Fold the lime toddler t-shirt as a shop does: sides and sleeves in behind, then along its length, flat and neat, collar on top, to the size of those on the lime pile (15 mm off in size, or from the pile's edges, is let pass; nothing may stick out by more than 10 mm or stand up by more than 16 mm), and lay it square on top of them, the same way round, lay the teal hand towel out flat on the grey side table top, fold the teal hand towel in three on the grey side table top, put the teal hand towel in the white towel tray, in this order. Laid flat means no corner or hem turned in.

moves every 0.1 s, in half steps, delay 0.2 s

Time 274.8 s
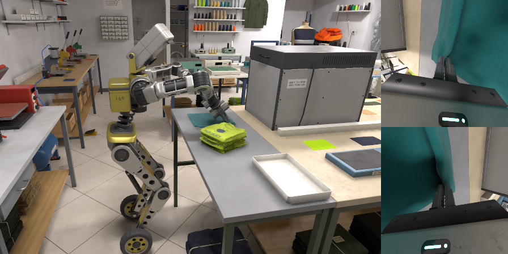C521 R564641632560579513577438517004e515564563 L554641679560579513423562482004e476577724

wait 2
L500500500
hold
R500506500500500503500 L499506498500500503500
R497510500499500506500 L499510498498500504500
R497510500499500506500 L499512498498500507500
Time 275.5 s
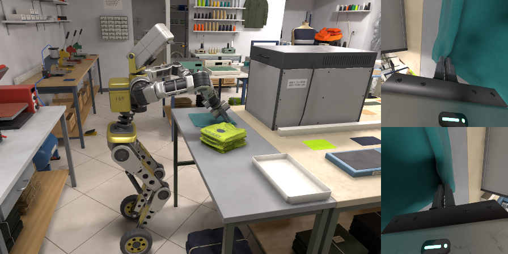C521 R565641632560579513577438518004e515564563 L554641679560579514423562482004e477577724

R497510500499500506500 L497510500498500507500
R500510500499500506500 L497508500499502506500
R500508500499500508510 L500508500499502508510
R500506500496500514503e499496508 L501506502496500514503
R503506500495500519504 L501506502495500519500
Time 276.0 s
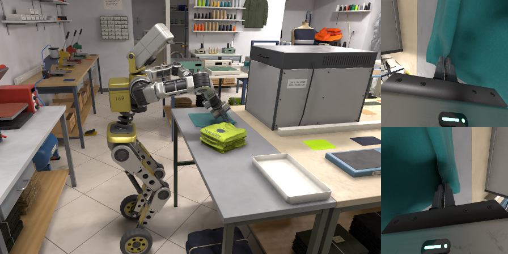C521 R564643632556582513580442518004e516565563 L554643678556582512420558482004e477578724

R507506502495500519500 L506504501496500521505
R508504501495500519508 L507504502496500521511
R508504501495500522500 L507504502495500522500
R506506501495500522506 L507506502495500522506
R507506502496500521500 L508506501495500519500
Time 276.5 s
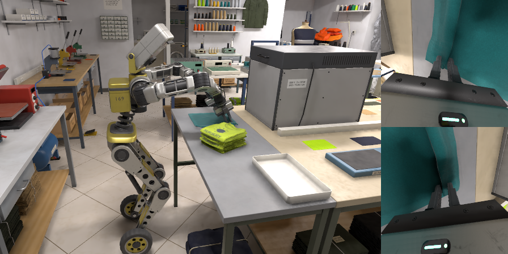C521 R565643632542590509588457520016e516565565 L555643679542590509412543480016e479577721

R506506501495500519506 L507506502497500518506
R508506501495500519500 L507506502495500519500
R508508501495500519506 L507506502495500519506
R508506501495500517500 L510506502498500517500
R507506502496500514506 L508506501499500514505
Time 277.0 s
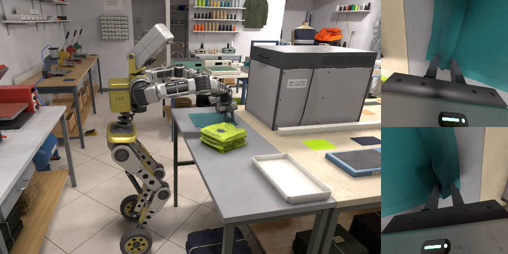C521 R567644632522597505595477521033e517571571 L557644679522597504405523479034e483580714

R508506501497500513500 L507506502497500513500
R508506501498500510505 L507506502498500510506
R508504501498500510500 L510504502498500510500
R506504501498500510500 L508504501498500510500
R506504501
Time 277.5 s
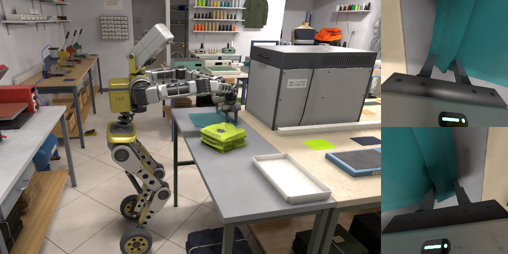C521 R569644633511599503597489522044e518575577 L558644680511599502403511478045e487582707

R503502500
hold
hold
R502504499498500504500 L501504502499500506500
R500506500498500510500 L501506502499500508500
R500506500498500510500 L501506502499500511500
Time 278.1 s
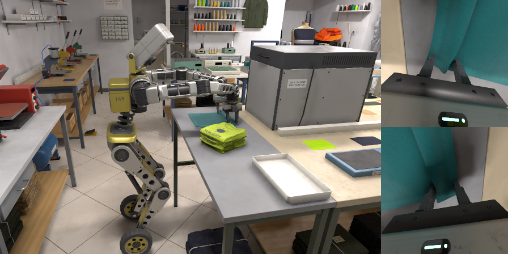C521 R570644633508600502597492522044e518576580 L559644680508600501403508478045e488583704

R500506500498500510500 L500506503499498511500
hold
hold
hold
hold
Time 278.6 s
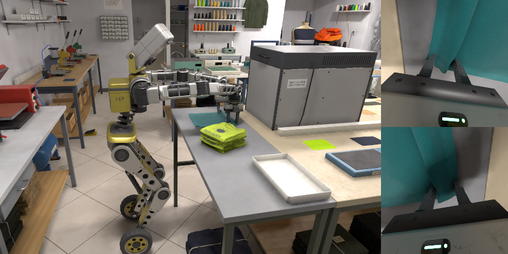C521 R570645633500600500598500522044e517579584 L559645680500600500403500478045e489584699

hold
L498506501498502501500
R499506498500498500508 L497504500498502501508
hold
R497504500498500501514 L497506500501500502507
R497506500
R497506500500500500507 L497504500500500500507
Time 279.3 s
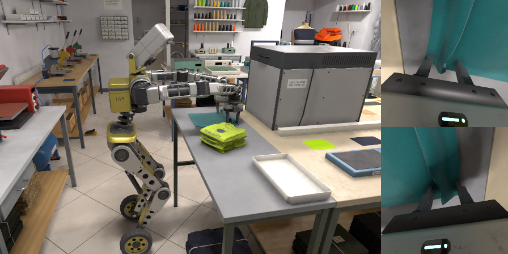C521 R569645633501600500597499523052e517579584 L559645680500600500402500478053e489584699

R496506498 L496504498
R496506498500500500507 L494506499500500500507
R496506498 L494506499
R496506498500500500508 L496504501501500502508
R495508497 L494506499
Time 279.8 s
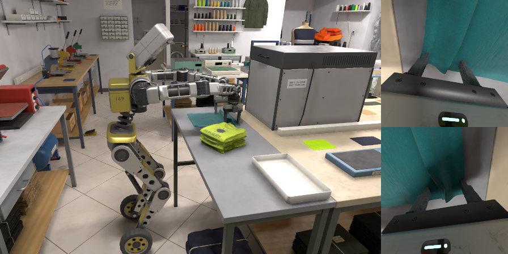C521 R568645633500600500597500522073e517578583 L558645680500600500402500478073e489584701

R493508498498500501507 L494506499500500500507
R493506498 L494506499
R493508498500500500507 L494506499500500500507
R492508496 L493506498
R492508496500500500508 L492506499500500500507
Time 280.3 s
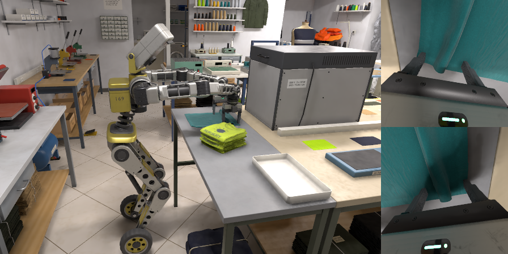C521 R567645632500600500597500522088e518578582 L556645679500600500402500478088e488584703

R492508496 L492506499
R492508496498500501507 L492506499500500500508
R490506498 L492506499
R493506498 L494506499
R496506498
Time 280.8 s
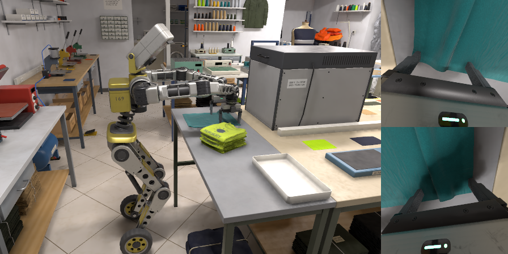C521 R565645632500600500597500522110e518577579 L554645679500600500402500478110e487583705

hold
hold
R499498498 L498498501501500502500
R499492498 L498490501
R499488498 L500488500
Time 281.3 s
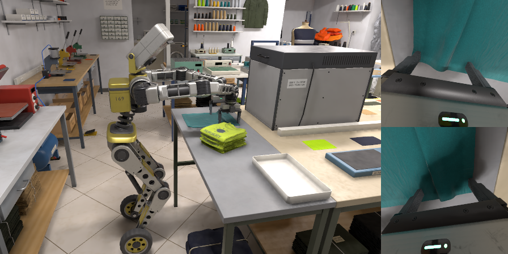C521 R564645632500600500597500522110e518576578 L553645679500600500402500478110e487583706

R500488500502500499490 L502488499500500500488
R503494500502500499488 L503494500
R503498500500500500486 L506498501500500500482
R503500500 L510500502
R504500502500500500489 L513502503500500500489
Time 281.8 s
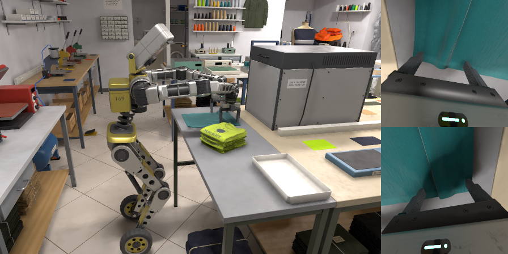C521 R564643631500600500597500522085e518576577 L554643679499600500402500478085e487582705

R504502502 L513502503
L508502501
R500504500 L504504502
R500508500 L501506502
R502510499 L500510500
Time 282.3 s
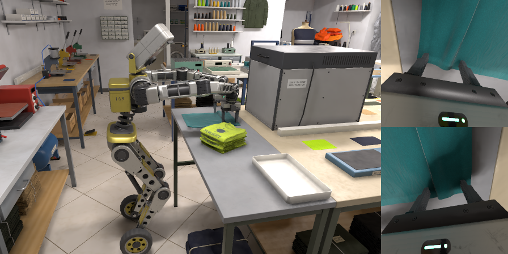C521 R565643632500600500597500522074e518576578 L556643679499600500402499478074e488583702

R502510499 L500510500
R500508500 L500506500
hold
hold
L500504500
hold
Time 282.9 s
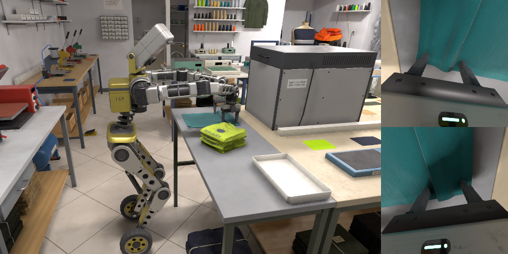C521 R565645632500600500597500522074e518577578 L556645679500600500402500478074e488584702

R500504500 L500506500
hold
hold
R500506500
L500506500
hold
hold
R500504500500500500505 L500506500498500501506
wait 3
R500506500500500500507 L500506500500500500506
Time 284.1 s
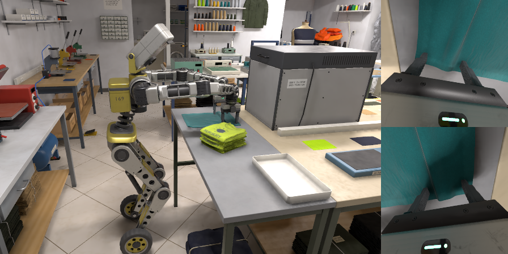C521 R565645632500600500597499522079e518577578 L556645679500600500402500478080e488584702

hold
hold
hold
hold
L500508500
hold
hold
hold
L500506500
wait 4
R500504500 L500508500
hold
R500506500
hold
L500506500
hold
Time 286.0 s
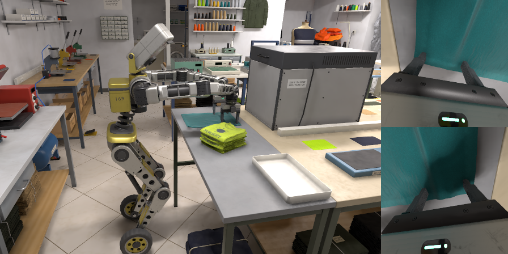C521 R565645632501600500598499522086e518577578 L556645679500600500402500478086e488584702

hold
hold
L500508500
hold
hold
hold
L500506500
hold
hold
L500508500
hold
hold
hold
L500506500
hold
hold
hold
L500508500
hold
hold
hold
hold
hold
L500506500
hold
hold
L500508500
hold
hold
hold
R500504500498500501506 L500506500501500502506
hold
hold
hold
L500508500
hold
hold
hold
hold
hold
hold
L500506500
hold
hold
hold
L500508500
hold
hold
hold
hold
hold
L500506500
hold
hold
hold
L500508500
hold
hold
hold
hold
hold
L500506500
hold
hold
hold
L500508500
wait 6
L500506500
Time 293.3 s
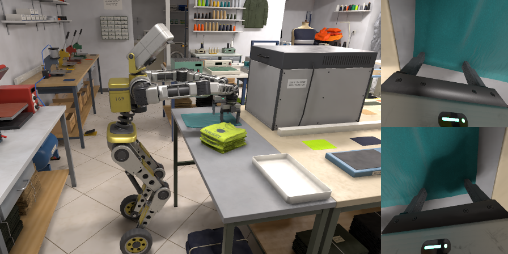C521 R565645632500600500598500522092e518577579 L556645679500600501402500478091e489584702

hold
hold
hold
L500508500
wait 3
R500506500501500502506 L500506500498500501507
hold
L498508501
hold
R502504499500500500507 L500508500500500500506
R502506499
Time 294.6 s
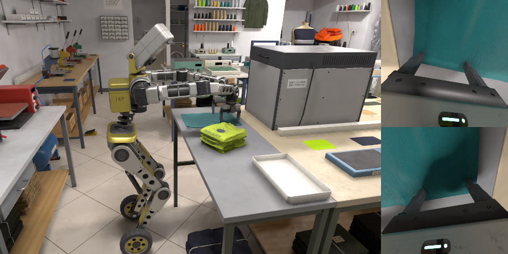C521 R565645632500600500598500522097e518577578 L556645679500600500402500478098e488584702

hold
hold
R502506499500500500506 L501508502500500503507
hold
hold
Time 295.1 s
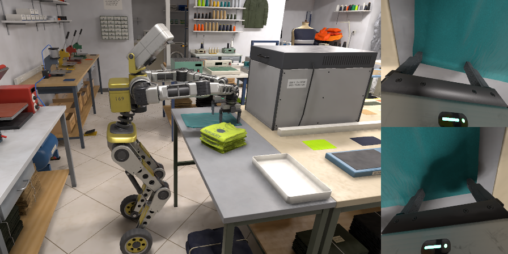C521 R565645632500600501598500522108e518577578 L556645679500600500402500478108e488584702

L498508501500500500500
hold
hold
hold
hold
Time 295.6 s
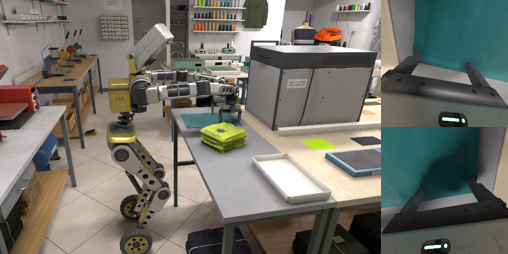C521 R565645632500600501597500522108e518577578 L556645679500600500402500478109e488584702

R502500499 L500502500
R500494500 L498496501
R497484500499500498500 L497484500
R494472499499500498497 L494472499502498499497
R490466498499500498500 L489466496500498497500
R486466496500500497494 L483468495500500497491
R472470494 L469470494
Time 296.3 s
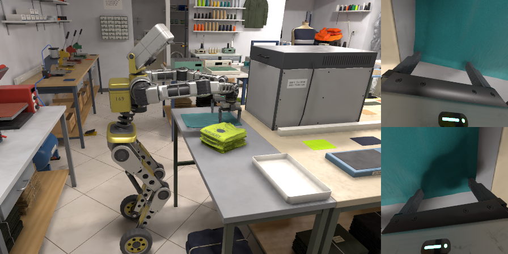C521 R564642632501600500597499522106e518575577 L556642679500600501403500478109e488583703

R457472491500500500492 L454472491500500500483
R439476488500500500500e492464455 L436476488500500500500e470476555
R429478486499500498492 L423478485500500497492e466474559
R423482485 L414482483e465480555
R421486485500500500491 L414486483500500500491
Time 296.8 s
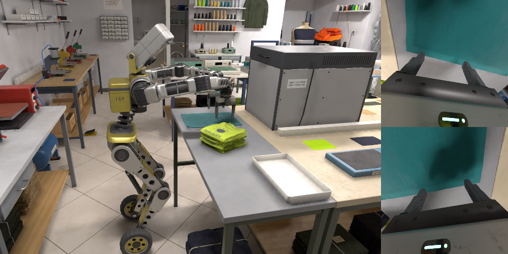C521 R555633630502600500597498522092e517568568 L546634677502600501403502478092e483577714

R425492484 L419492483
R429496486501500502491 L426496485500500503491
R433502488 L430500487
R436504488500500503491e491486479 L433502488500500503491
R437504487 L436506488
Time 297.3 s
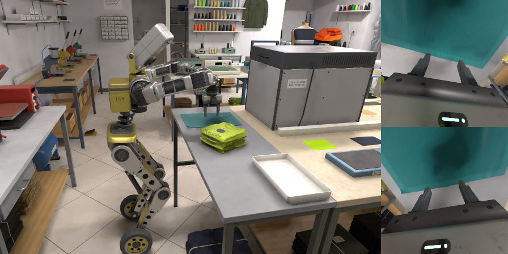C521 R534630625503600500597497522066e514562557 L523630673503600501403503478067e474574726

R437506487498500504491 L436508488498500504491e484496515
R436510488 L437510487
R439514488500500503494 L439512488500500503494
R444514489 L444514489
R453514490500500503497 L454514491500500503497
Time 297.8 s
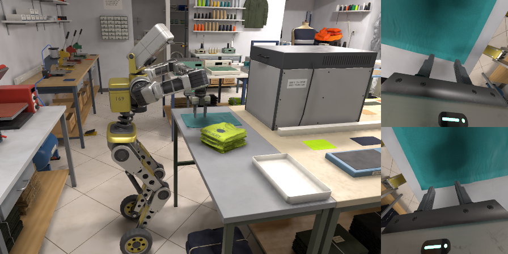C521 R517632622501600500597499522048e512559552 L505632669501600501403501478049e469573732

R465512492 L467512494
R479508496e498494501 L481508495
R490504498 L492504499
hold
hold
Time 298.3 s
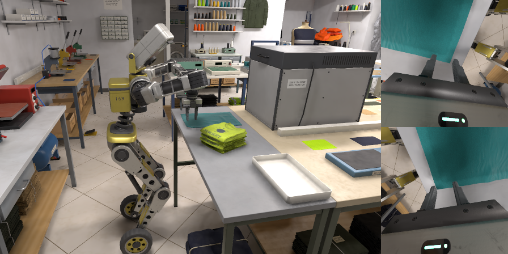C521 R505635619500600500598500522039e511559551 L494635667500600500403500477040e468575733

hold
R500510503 L503512500
R501522504 L506522501
R502526506 L506526501
R501522504 L504522502
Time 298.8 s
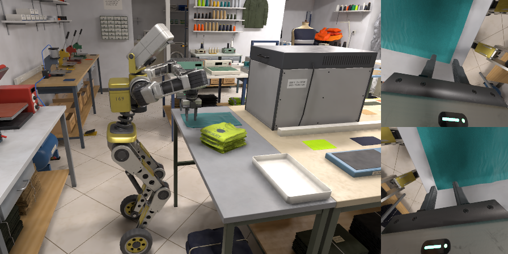C521 R505637620500600500598500522039e512560552 L495637667499600500403499477040e468576733

R501518502 L503520500
R501516502 L504518502
R501514502 L504516502499502498500
R500512500 L503514500
R500510500 L502510499
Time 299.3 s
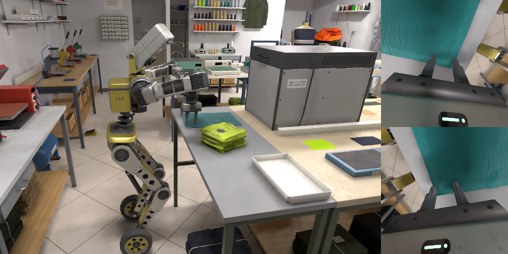C521 R505642620500600500598500522039e513563553 L496643667500600500402500478040e468579734

R500506500 L500506500
R500504497 L500506500
R501502494
R501502492 L500502500
R501502489
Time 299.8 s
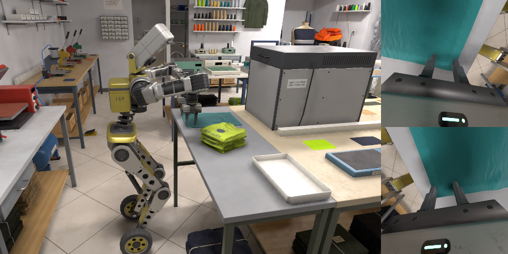C521 R506644620500600500598500522039e513564553 L496645667500600500402500478040e468580734

R502500483
R502500480
R502500480
R502502483
R501502486
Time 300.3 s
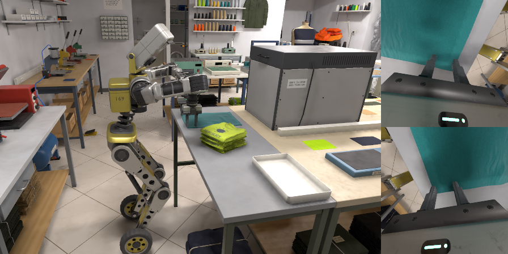C521 R506644616500600500598500522039e512564549 L496645667500600500402500478040e468580734

R502502490
R501504494
R500506497
hold
hold
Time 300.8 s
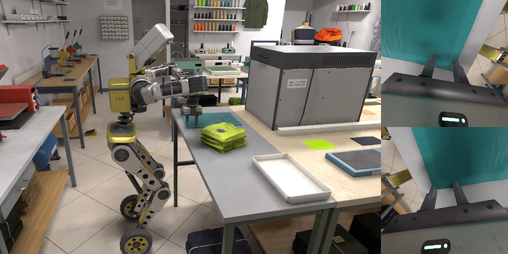C521 R506645613500600500597500522039e511565546 L496645667500600500402500478040e468580734

R500494500 L500496500e500492500
R500486500 L500488500e498486501
R501476502501502502500 L500478500
R501468504 L500472500
R500468513e496478508 L501468502
R499472521 L500470500
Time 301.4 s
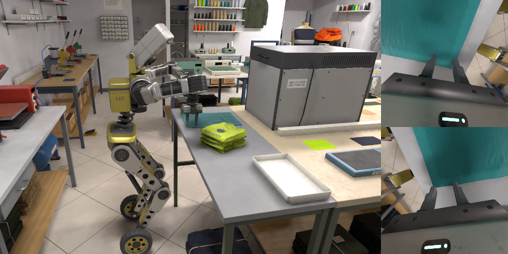C521 R506641614500600500598500521039e511564545 L496641667500600500402500478040e468578734

R499478524 L500476500
R498486520 L500482500
R499492511
hold
L500500500
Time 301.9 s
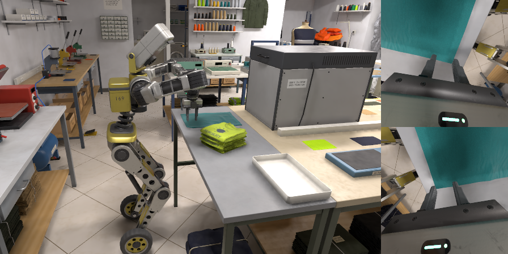C521 R506635618500600500598500521039e511560549 L496635667500600500402500478040e468574734

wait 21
R501506502 L500506500
R501514502 L500514500500498500500
R498522501 L500522500
R498526501 L502526499
R500528503499498498500 L502528499
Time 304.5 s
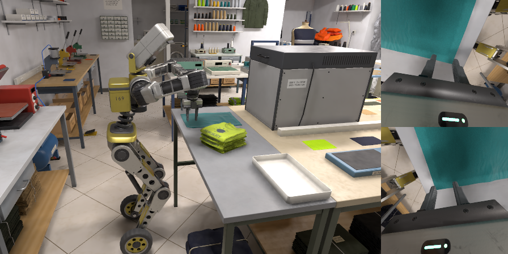C521 R506636619500600500598500521039e511560550 L496636668500600500402500478040e468575734

R500528503 L500528500
R498522501 L500522500
R500514500 L499516498
R500508500
L500502500
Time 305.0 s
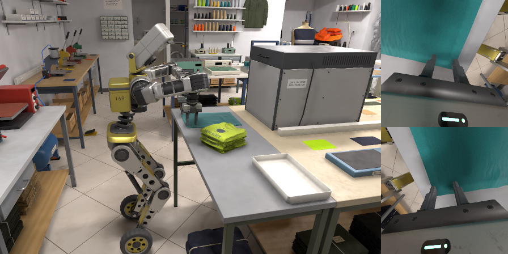C521 R506643619500600500597500522039e513563552 L496643667500600500403500478040e468579733

hold
hold
R500500500 L500500500
R500502500 L500504500
R500504500 L500506500
R500506500 L500506500
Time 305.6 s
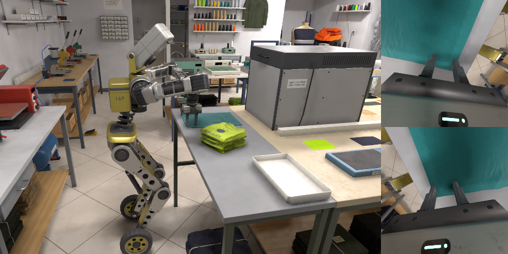C521 R506644619500600500597500522039e513564552 L496644667500600500403500478040e469579733

L500506500
R500504500 L500508500
hold
R500506500 L500506500
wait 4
R500504500500500500495 L500506500500500503494
hold
